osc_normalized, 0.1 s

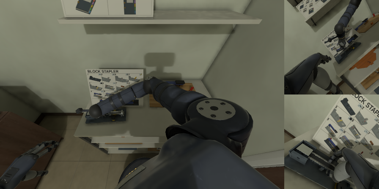R 550 -73 851, 4 7 -100, 80 -60 -2, 20, tips 15 29 124, 24 64 126, 6 64 125, -10 43 56, -22 42 51. L 424 225 957, 27 -32 -91, -58 69 -42, 96, tips 15 12 123, 21 -106 124, 4 -106 125, -13 -107 122, -28 -104 102. Base. Head -41 49. Camera 109 -50 1467, 49 -42 -76, -65 -76 0

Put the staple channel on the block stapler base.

[0.000, 0.000, 0.000, 0.000, 0.000, 0.000, 0.53, 0.000, -0.010, 0.001, -0.003, 0.008, 0.001, -0.002, 0.008, 0.001, 0.000, 0.000, 0.000, 0.000, 0.000, 0.000, 0.000, 0.000, 0.000, 0.000, 0.000, 0.000, -1.00, 0.000, 0.000, 0.000, 0.000, 0.000, 0.000, 0.000, 0.000, 0.000, 0.000, 0.000, 0.000, 0.000, 0.000, 0.000, 0.000, 0.000, 0.000, 0.000, 0.000]
